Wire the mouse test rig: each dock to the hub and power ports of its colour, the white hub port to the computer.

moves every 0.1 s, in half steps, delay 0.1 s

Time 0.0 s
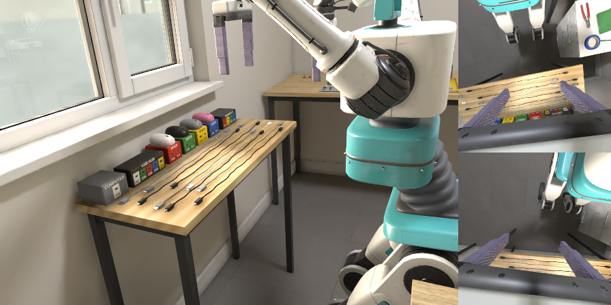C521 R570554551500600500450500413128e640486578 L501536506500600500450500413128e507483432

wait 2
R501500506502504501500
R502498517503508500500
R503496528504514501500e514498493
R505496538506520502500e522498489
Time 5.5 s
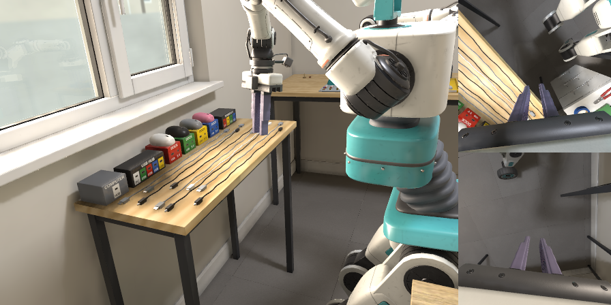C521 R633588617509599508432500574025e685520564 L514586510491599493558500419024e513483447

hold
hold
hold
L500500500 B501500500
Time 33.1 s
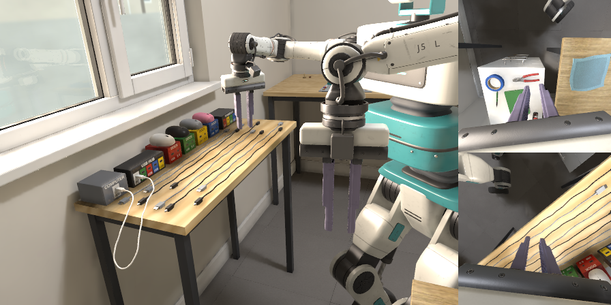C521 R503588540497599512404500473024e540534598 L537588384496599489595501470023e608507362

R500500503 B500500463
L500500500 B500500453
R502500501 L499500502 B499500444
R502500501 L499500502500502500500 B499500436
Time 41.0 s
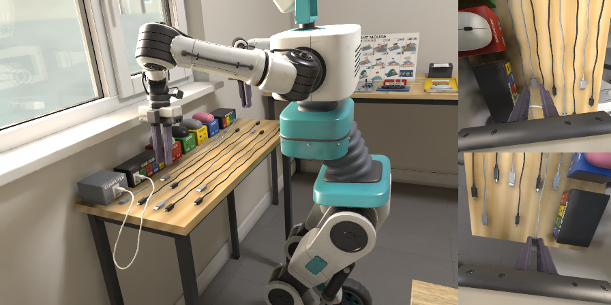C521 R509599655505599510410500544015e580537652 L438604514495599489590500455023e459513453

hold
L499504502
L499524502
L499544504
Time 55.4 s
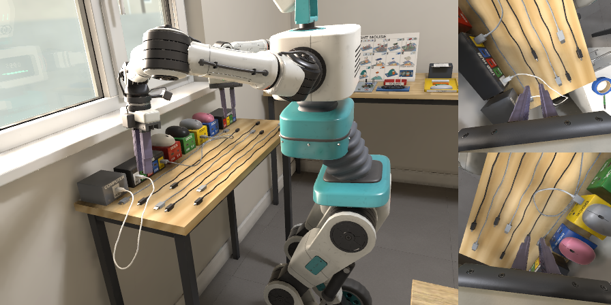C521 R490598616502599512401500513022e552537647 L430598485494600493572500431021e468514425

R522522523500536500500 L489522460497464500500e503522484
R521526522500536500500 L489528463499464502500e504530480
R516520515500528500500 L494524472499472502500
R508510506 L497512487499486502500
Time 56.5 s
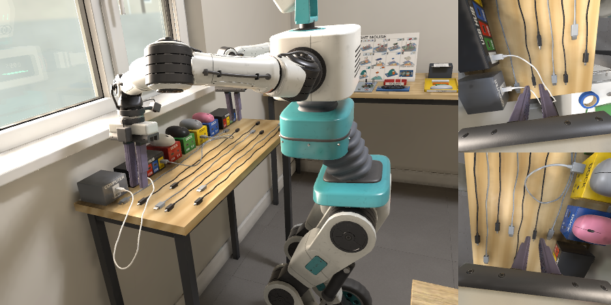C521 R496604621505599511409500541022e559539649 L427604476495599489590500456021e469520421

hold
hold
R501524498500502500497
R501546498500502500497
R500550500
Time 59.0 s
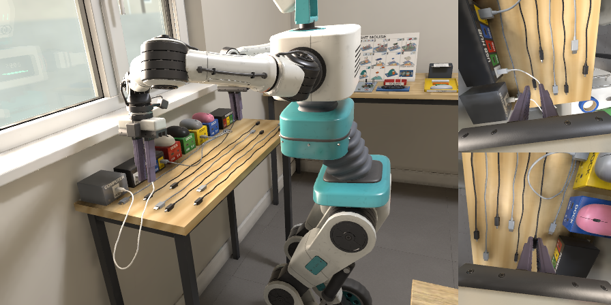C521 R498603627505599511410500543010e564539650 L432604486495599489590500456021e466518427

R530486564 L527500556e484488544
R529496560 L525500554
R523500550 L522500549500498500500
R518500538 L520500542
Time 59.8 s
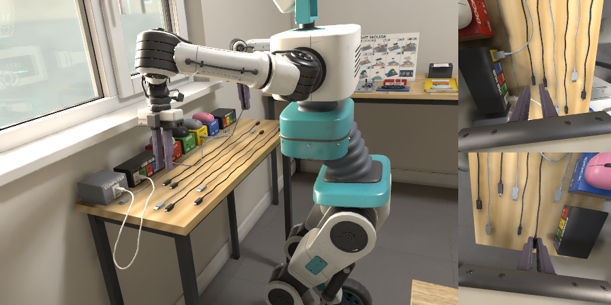C521 R507599646505599511410500543010e577537652 L440604503495599488590500457021e461516441

L500504503
L501524506500502500500
L501544508500504500500
L502548507
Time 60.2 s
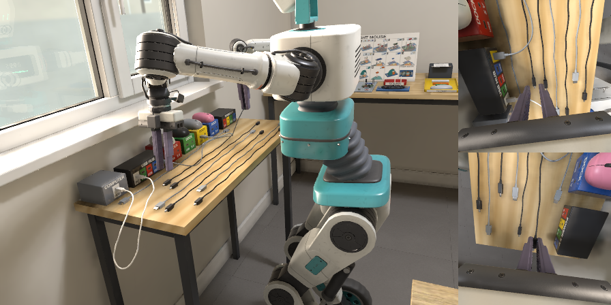C521 R507599646505599511410500543010e577537652 L440606504495599489590500457021e460517442

L502540504502502501500
L500530500e496508507
L500522500
L499512502
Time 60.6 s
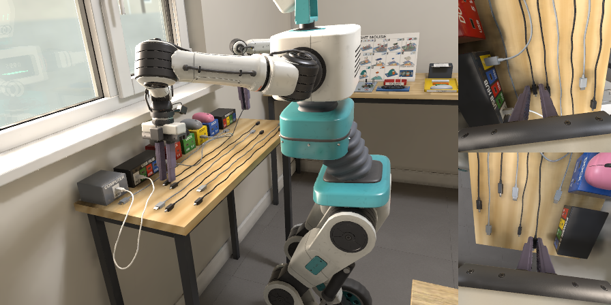C521 R507599646506599511410500543010e577537652 L441614505495599489589500455021e459520444

hold
hold
L500500500501500498478
hold
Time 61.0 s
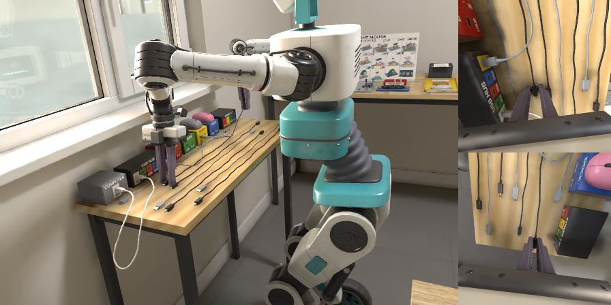C521 R507599646506599511410500543010e577537652 L441616505494599489589500455021e459521444

hold
hold
hold
hold
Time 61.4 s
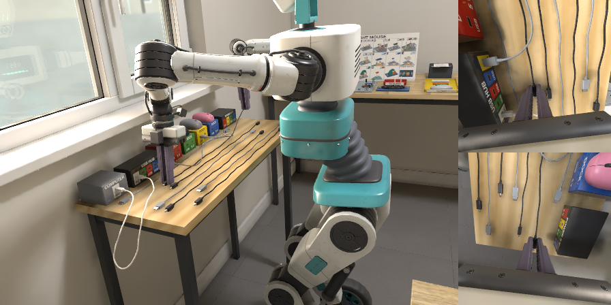C521 R507599646506599511410500543010e577537652 L441616505495599490589500455010e459521444

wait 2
R497502497500484500500 L500468500500506500500
R495504496500470500500 L500438503500516500500
R495504496500464500500 L505430512500526500500
R495502496500464500500 L512442526497534500500
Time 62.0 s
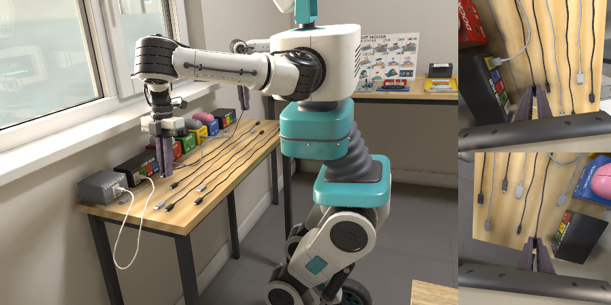C521 R507600645504599512405500532010e578537652 L440610505494599490587500450010e460518442

R494504498500464500500 L519458544497538500500e499476533
R494506498500464500500 L522474555500538500500e497480542
R494506498500466500500 L525488562501536498500
R496506499500466500500 L526496563501536498500
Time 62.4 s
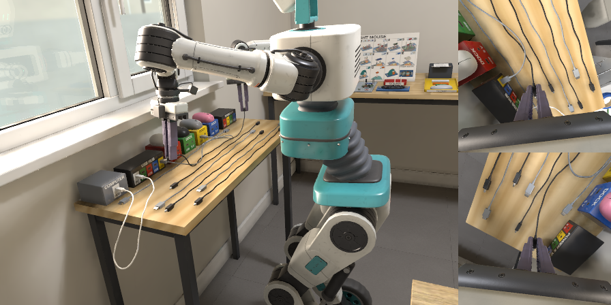C521 R505600645501599512400500505010e578537652 L444600514491599491570500429010e460513448

R496506499500464500500 L526502563500538500500
R496506499500464500500 L526502563500538500500
R496506499500466500500 L526502563500538500500
R496508499500466500500 L526502563501538498500e501500552
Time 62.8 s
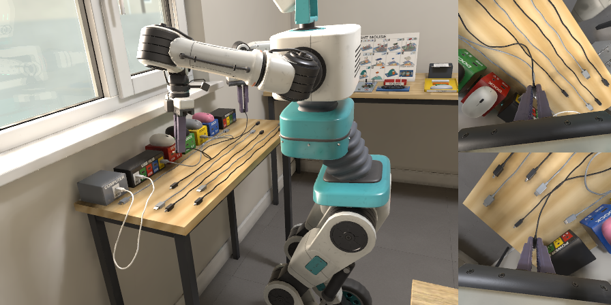C521 R504602644497599512403500476010e580538652 L450600529490599494544499410010e458514459

R496508499499464502500 L526502563501538498500
R497506500500464500500 L526502563502538501500
R496506502500464500500 L526502563502538501500
R496506502500464500500 L527502561500536500500
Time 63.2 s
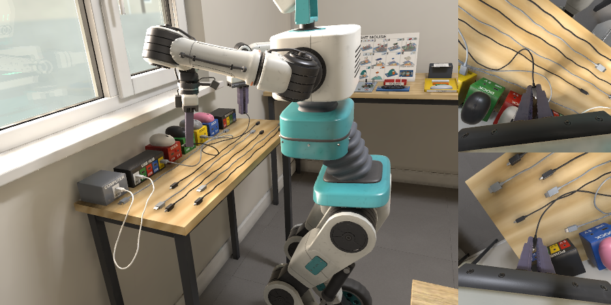C521 R503603644494599511413500450010e581538651 L456600543488599497517499401010e459514471

R497508500500466500500 L528502564501536498500
R496508499500466500500e506494499 L528502564501538498500e511504550
R496506499500464500500 L526504563502538501500
R497506500500464500500 L525506562502538501500
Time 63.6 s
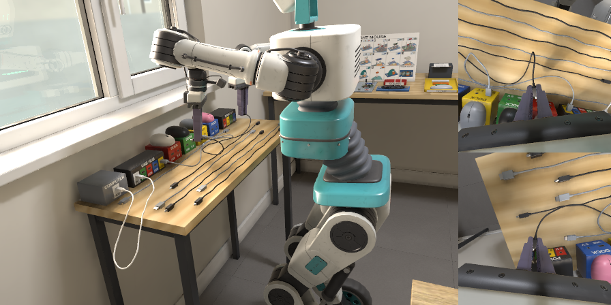C521 R503605644491599509429500429010e582538651 L462601557489599500488499401010e460516482

R497508500500466500500 L522514562500538500500
R496508502500466500500 L514522558500536500500
R492514504500472500500 L500534541502528501500
R486518507500482500500 L485540524503520500500
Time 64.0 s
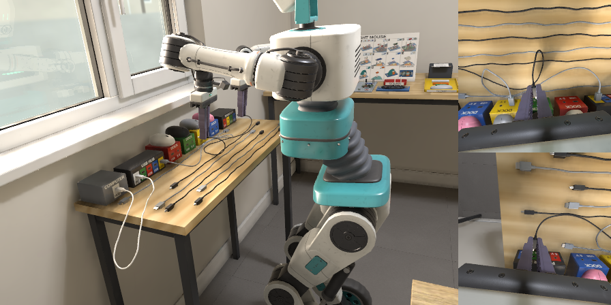C521 R502607645489599506450500413010e583538651 L466605570489599503462499408010e463520494

R480514509500492500500 L476530517501512498500
R477508509 L474516512500504500500
R484504507 L484506507
hold
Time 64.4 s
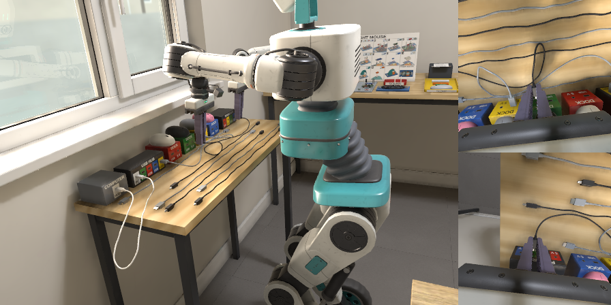C521 R498610647489599505455500411010e580539651 L461610573490599504455499411010e464526497

hold
L500498500
hold
hold
R499500502500498500500 L496498502
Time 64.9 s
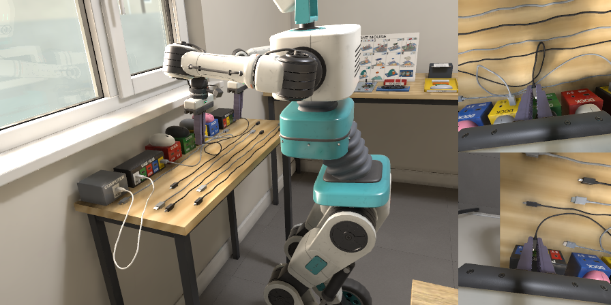C521 R497610647489599506455500411010e579539652 L461610573490599505455499411010e464526497

R495500503 L491498505
R491500505 L491498505
R488500505 L491500505502500501500
R486500507500500503500 L486500507503500503500e502496504
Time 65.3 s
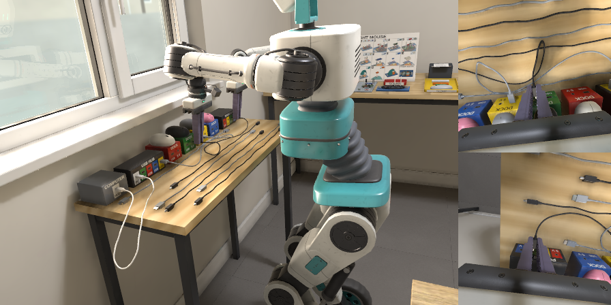C521 R496610648489599505456500410010e578540651 L459610574490599505455499411010e464527497

R482500509502500504500 L482500509e503494505
L484500507e502500504
R489500507 L488500505502500504500
hold
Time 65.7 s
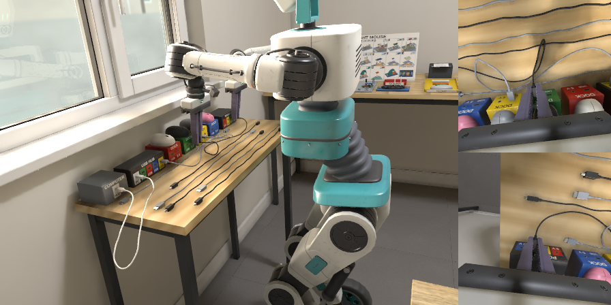C521 R495610648489599505456500410010e577540651 L458610575490599505455500411010e464526498

R491500505
R488500505 L491500505
R474500512503500505500 L477500512502500504500
R464502519505500509500 L468500517505500507500
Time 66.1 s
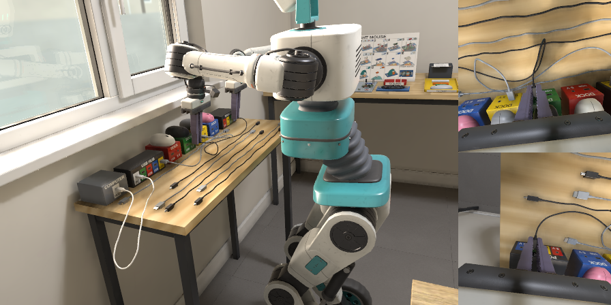C521 R494610648489599506456500410010e576540651 L457610575489599505455500411010e464526498

R468502517 L469500516
R469502516
R480500512502500507500 L480500512503498505500
R491500505502500504500 L489500507503498503500
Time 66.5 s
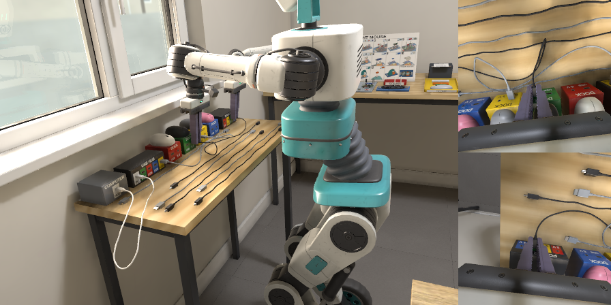C521 R493610649489599506456500410010e575540651 L457610575489599505455499411010e465527499

R497500503500500503500 L496500502503500500500
R501500498500500500500 L501498498
R501500498
hold
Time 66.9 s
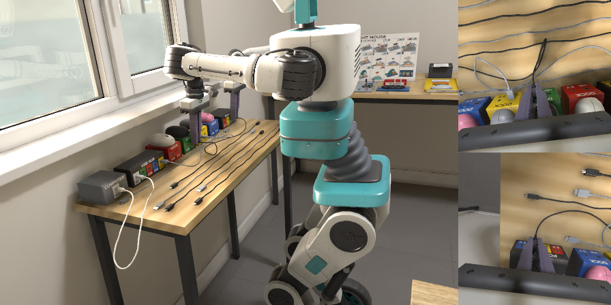C521 R493610649489599506456500410010e576540652 L457610575490599506455500411010e464527498

hold
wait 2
R505500497
hold
hold
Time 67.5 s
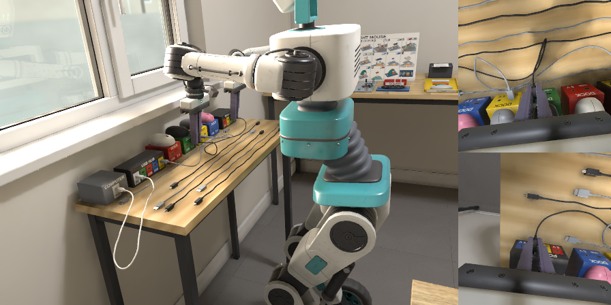C521 R493610649489599506456500410010e576540651 L457610575490599506455500411010e464527498

R505500497498500499510 L501498498500500500510
R505500497498500499508 L501498498500500500508
hold
hold
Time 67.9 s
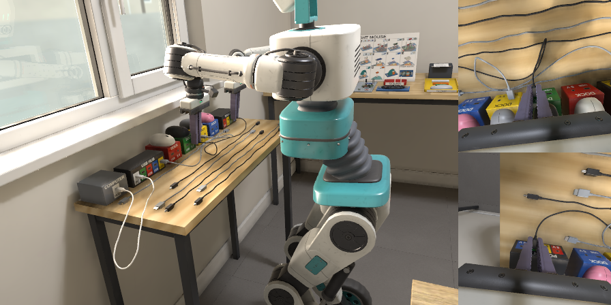C521 R494610648488599506456500410012e577540651 L457610575490599506455500411010e464527498

hold
R500500500 L500502500
R501494498 L501496498498498499500
R505472497500504500500 L505468491498494499500
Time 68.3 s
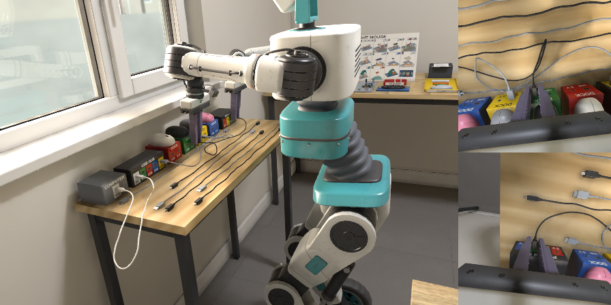C521 R494610648489599505456500410018e577540651 L457610575490599506455500411018e464527498

R511452493500510500500 L506440479500490500500e498456480
R509456492500522500500 L496442455502478501500
R503472490500532500504 L478464433500468500507
R497482487500536500500e489490501 L465482422498464499500
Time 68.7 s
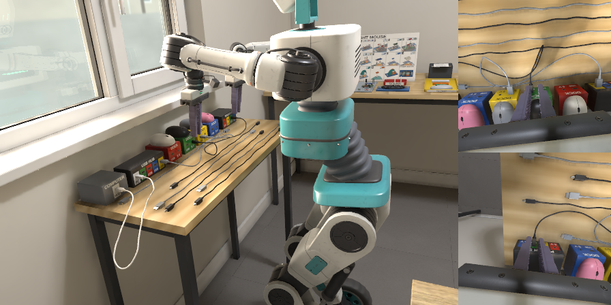C521 R496602647489599506448500415018e578538652 L458600570489599505463500407018e463520493

R497484485500536500500e484488500 L462492420498464499500
R496486483500536500500 L461498419500464500500
R492490481498536499500 L459498417500464500500
R491494480498536499500 L461498419498464499500
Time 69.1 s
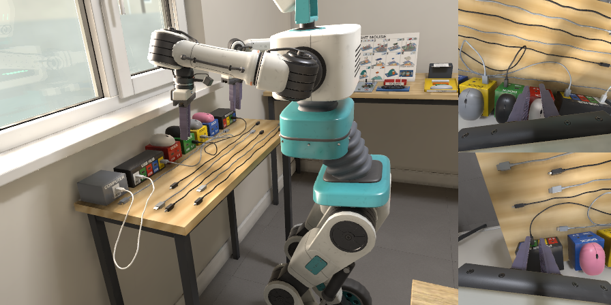C521 R495598644491599509427500432022e575536651 L450598552488599502490501401025e459517477

R491496480500536500500 L462498420498464499500e497492438
R492496481500536500500 L461500419497464500500e500492438
R491496480500536500500 L461498419499464502500e501494439
R491498480500536500500 L461498419500462500500e503498440
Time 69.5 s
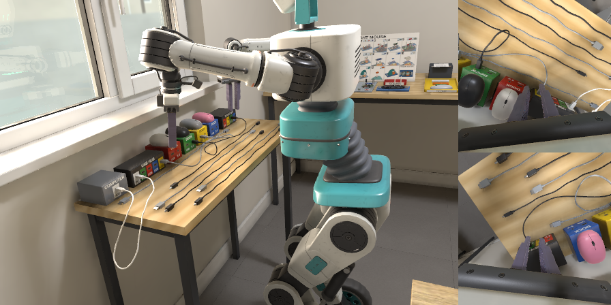C521 R494597639494599511411500454022e570536651 L441597535488599498517500402025e458515463

R492502478500536500500 L461500419500462500500e505500440
R492504478500536500500 L462498420498464499500e507502444
R492506478500536500500 L462498420498464499500e509504445
R491508480500536500500 L459498420499464502500e510506446
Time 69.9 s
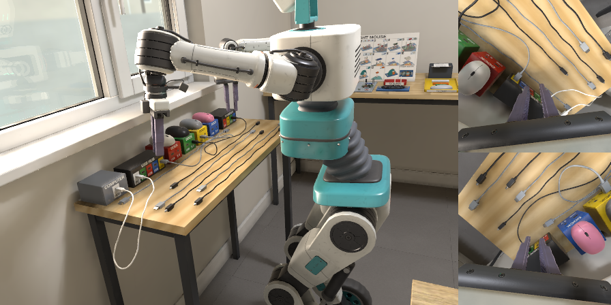C521 R492597635497599512403500477022e565536650 L434597519489599496541501409025e459515449

R492508481499538502500 L459500420499464502500e512502450
R495510481499536502500 L462500420500464500500
R495512481500536500500 L462500420500464500500
R497516482500536500500 L461506419497464500500
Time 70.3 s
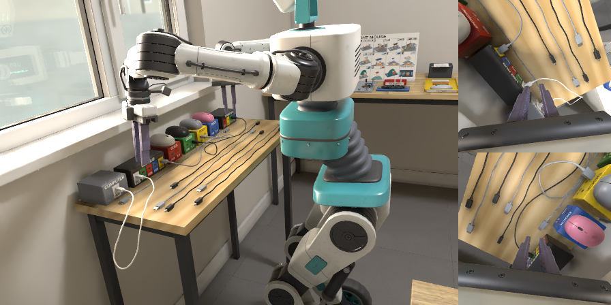C521 R490599630500599512400499508022e560537649 L424597499491599493567501426025e462516437

R496516483500536500500 L463516423497464500500
R496516483500536500500 L469530431500464500500e509514474
R497516485500534500500 L473540442500468500500
R498510490500522500500 L484526466499482502500
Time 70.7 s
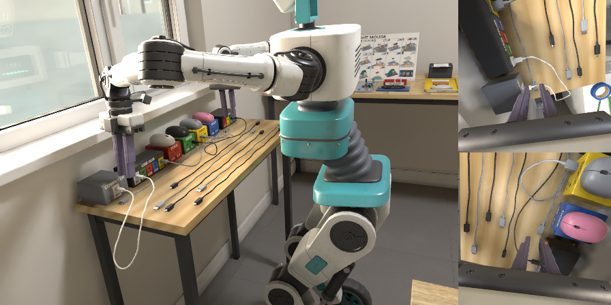C521 R489602626504599512406500535022e556539648 L417600482494599490585500447025e464519429

L495510491499494502500
hold
hold
hold
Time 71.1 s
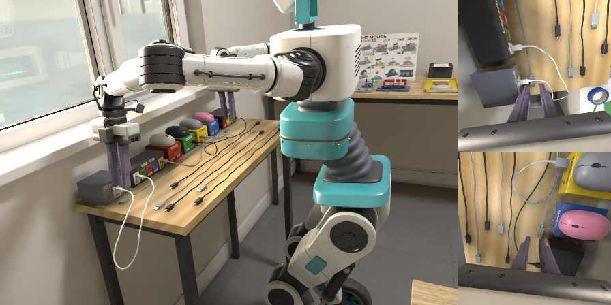C521 R489604625505599511410500544022e554539648 L415604478494599489589500454025e465521428

hold
R499500502 L500498500
hold
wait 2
R482520493502510507500
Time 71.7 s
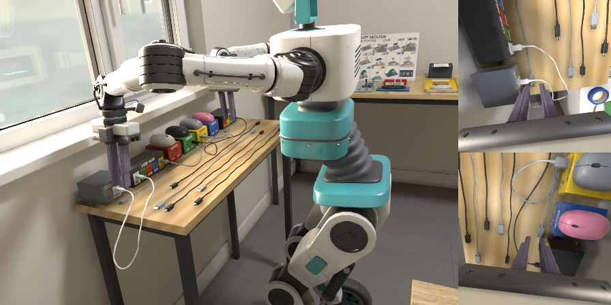C521 R489604625505599511410500544022e554539648 L415604478494599489589500454025e465521428

R468540489504518511500
R474546491505516509500
R488542495503508505500
R497534497e498506499
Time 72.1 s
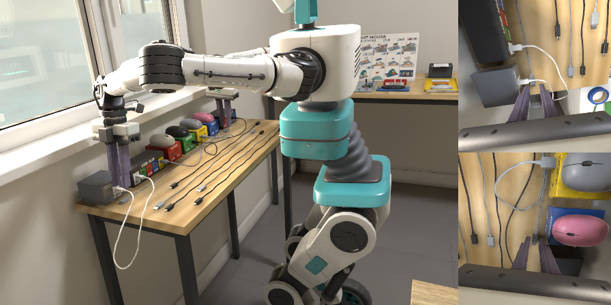C521 R484612624500599514415493552022e552542647 L415604478494599489589500454025e465521428

R498526499502502501500
R499512502
hold
hold
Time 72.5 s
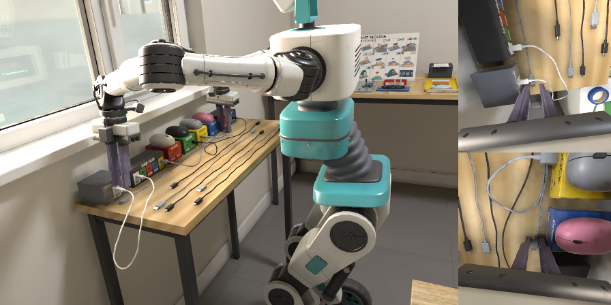C521 R484616623500599515416492553022e551544646 L415604478494599489589500454025e465521428

R500500500500500500478
hold
hold
hold
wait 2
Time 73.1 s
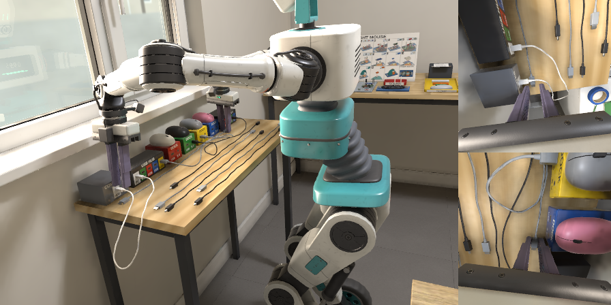C521 R484616624500599515416492553015e551544646 L415604478494599489589500454025e465521428

hold
hold
R510472503 L509500518
R524442509 L518500535
R533432519 L524500546
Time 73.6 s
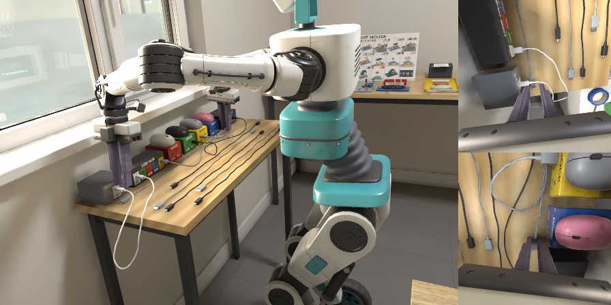C521 R485612624499599515416492553015e552543647 L416604481494599489589500454025e464521429

R537440530 L526500550
R539454545498500499500 L528500554500498500500
R538468557 L530500555
R538484567 L530500555e490490538
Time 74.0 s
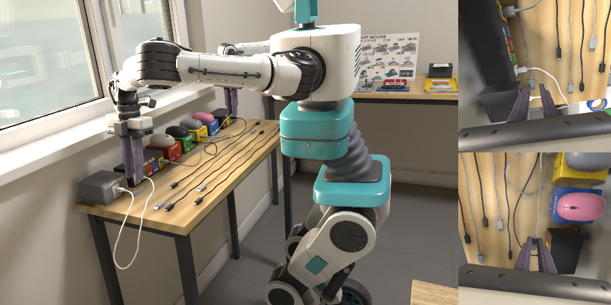C521 R492601630499599514416492553015e562538650 L421604490494599489589500455025e462520435

R537494569 L528502554e491488539
R534498566 L528500554501498498500
R529500560 L527498553
R525502549 L523500547
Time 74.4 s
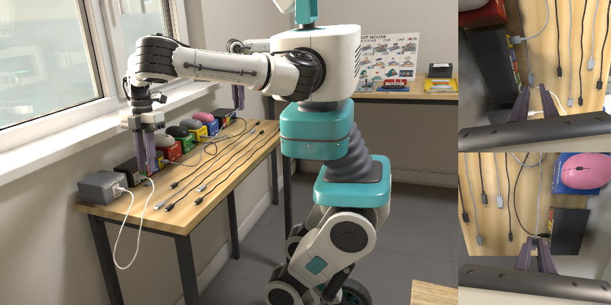C521 R500599645500599514416492553015e574537651 L427604502495599489590500455025e460518443

R518500538 L520502539
R511500522 L512500523
hold
hold
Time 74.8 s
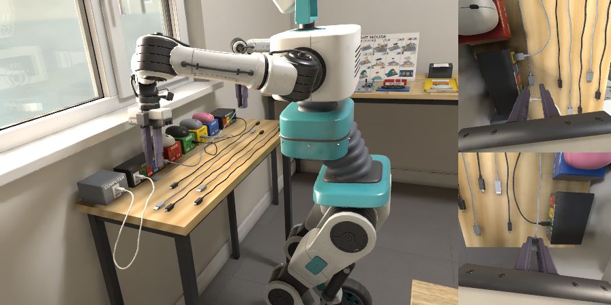C521 R504599653500599514416492553015e579537652 L431604511495599489590500456025e458518449

hold
hold
hold
L500522513500502500500
L498544524499504502500
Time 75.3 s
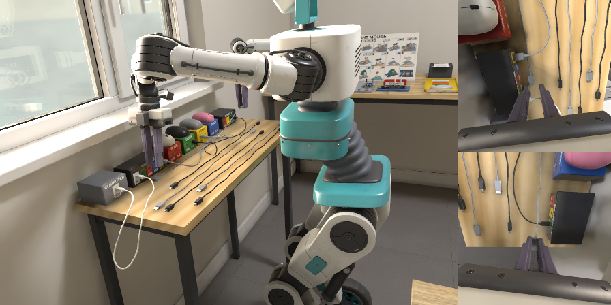C521 R504599653500599514416492553015e579537652 L431604511495599489590500456025e458518449

L498550522499504502500
L500542510e494516516
L500532503e498508506
L500524500
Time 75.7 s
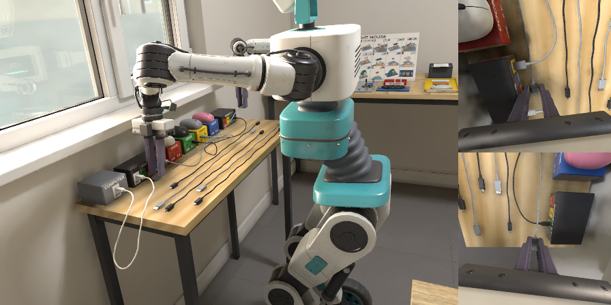C521 R504599653500599514416492553015e579537652 L431613514494599489589500454025e457522454

R500500500 L500514500
hold
hold
L500498500500500500475
hold
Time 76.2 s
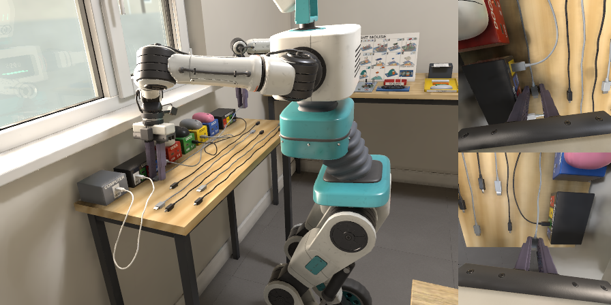C521 R504599653500599514416492553015e579537652 L431616514494599489589500454025e456524455

hold
hold
hold
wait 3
R493500484500484500500 L504478498500508500500
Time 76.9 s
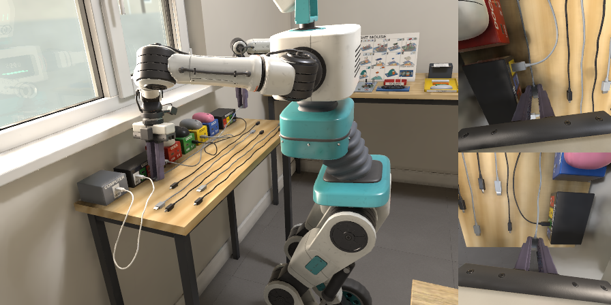C521 R504599653500599514416492553015e579537652 L431616514494599489589500454015e456523455

R485502465498468499500 L508458496500516500500
R483502458500462497500 L508460496500524500500
R483502458500462497500 L505474497500532500500
R482502459498462499500 L504480498500538500500
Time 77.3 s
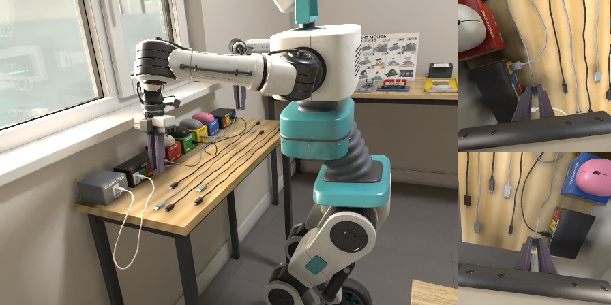C521 R501599646498599514406493533015e577537652 L432609514492599490581500442015e457521452

R483500460498462499500 L504480498500538500500
R485500459498462499500e483494499 L506480499498536499500e505490488
R483502458498462499500e480492499 L506482499498536499500e505486491
R482502459498462499500 L504482501500538500500e505488491
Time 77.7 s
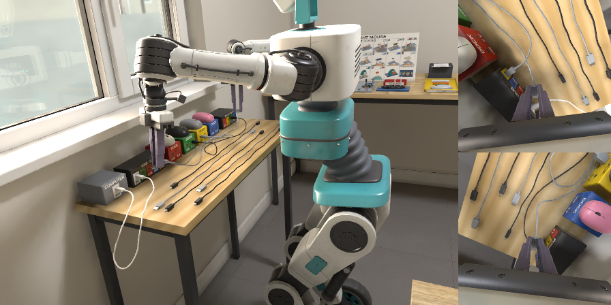C521 R498599637495599512400495505015e573537651 L433605514490599492562500421015e458519449

R483502458500462497500 L507482504500538500500
R483500460501462498500 L510484503500536500500
R483500460501462498500 L512484505500536500500
R485502459500462500500 L514486509501538498500
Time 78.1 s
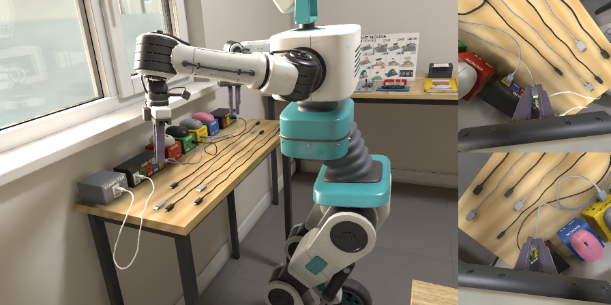C521 R494600628493599511403496476015e568537651 L435601514488599495537500407015e459517446

R483502458500462500500 L515492510501538498500
R482502459500462497500 L517500511500536500500
R483502458500462497500 L515504513500536500500
R483502460501462498500 L514508514500538500500e499500504
